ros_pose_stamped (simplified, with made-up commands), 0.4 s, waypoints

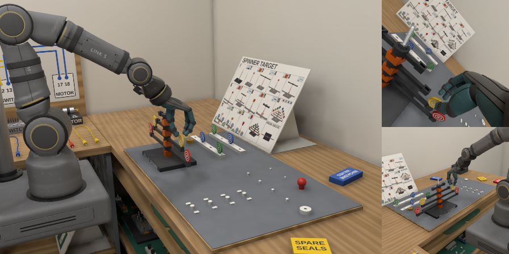R 410 -8 134, 3 -1 -100, 100 -6 3, 13, tips 12 26 104, 20 53 106, 6 52 105. Base. Camera -5 -1045 487, 38 88 -29, 91 -41 -4
pose: {position: {x: 0.4096, y: -0.0084, z: 0.1342}, orientation: {x: 0.729, y: 0.685, z: 0.007, w: 0.011}}
gripper: {position: 0.0134}
thumb: {thumb_x: 0.0123, thumb_y: 0.0263, thumb_z: 0.1044}
index: {index_x: 0.0199, index_y: 0.0526, index_z: 0.1056}
middle: {middle_x: 0.0057, middle_y: 0.0522, middle_z: 0.1050}
base: {forward: 0.0000, left: 0.0000, turn_left: 0.000}

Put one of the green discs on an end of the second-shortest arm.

pose: {position: {x: 0.4577, y: 0.0432, z: 0.1578}, orientation: {x: 0.678, y: 0.735, z: 0.006, w: 0.010}}
gripper: {position: 0.0136}
thumb: {thumb_x: 0.0124, thumb_y: 0.0261, thumb_z: 0.1045}
index: {index_x: 0.0198, index_y: 0.0523, index_z: 0.1056}
middle: {middle_x: 0.0057, middle_y: 0.0521, middle_z: 0.1050}
